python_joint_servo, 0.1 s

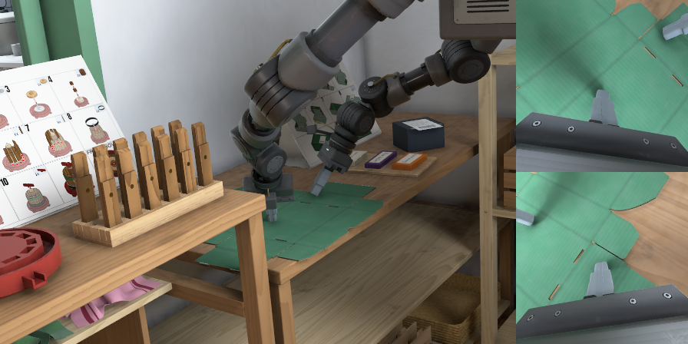R joints 35 13 -49 54 -35 -25 31, 604 -90 749, 38 41 -83, 74 -68 0, 0. L joints 48 18 -83 56 -30 -12 55, 596 105 748, 32 -41 -85, -80 -61 -1, 0. Torso joints 862. Base. Camera -418 1338 1331, 62 -73 -28, -78 -62 -10
right.servo_j([0.606, 0.227, -0.850, 0.939, -0.613, -0.438, 0.546])
right.gripper.move(0.000)
left.servo_j([0.844, 0.320, -1.455, 0.978, -0.532, -0.201, 0.962])
left.gripper.move(0.000)
torso.move(0.862)
base.move(0.000, 0.000, 0.000)

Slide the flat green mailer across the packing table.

right.servo_j([0.607, 0.254, -0.842, 0.927, -0.638, -0.422, 0.541])
left.servo_j([0.840, 0.262, -1.456, 0.917, -0.523, -0.190, 0.951])
torso.move(0.861)
